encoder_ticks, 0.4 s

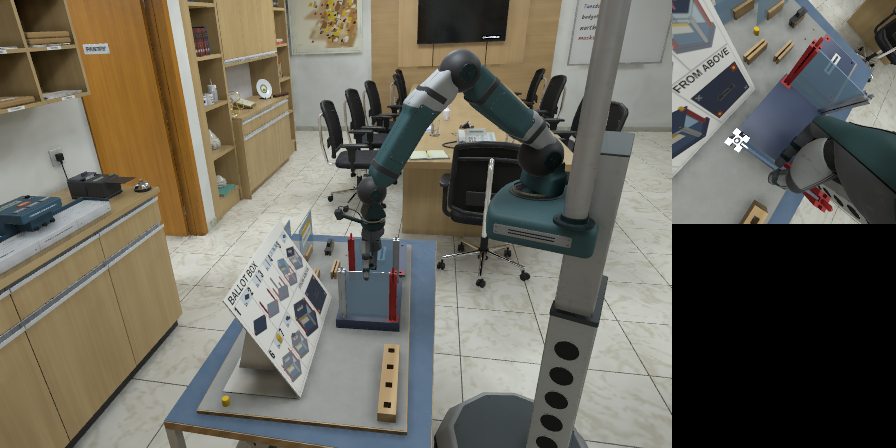R joints -45 41 107 34 116, 394 367 177, -21 56 -80, 25 -76 -59, 1, tips 14 34 125, 16 56 126, 6 44 71. Torso joints 817. Base. Camera -136 1274 807, 52 -75 -41, -83 -55 -4
1537,2514,3262,2429,3367,1,14,34,125,16,56,126,6,44,71,817,0,0,2048

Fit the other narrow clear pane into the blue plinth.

1537,2515,3262,2428,3367,96,15,-11,123,20,104,125,4,104,125,817,0,0,2048
